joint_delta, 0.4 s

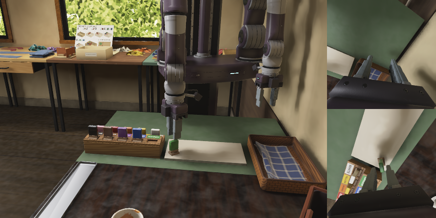R joints 12 32 27 113 0 8 60, 364 -254 93, 0 0 -100, 95 31 0, 28. L joints -8 -1 49 122 0 10 5, 276 160 146, 0 0 -100, 5 100 0, 50. Torso joints 671. Base. Camera 1214 -479 525, -91 20 -36, 21 98 0

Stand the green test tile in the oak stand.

R498514505491500489507500 L500501500499500500500500 B500500500
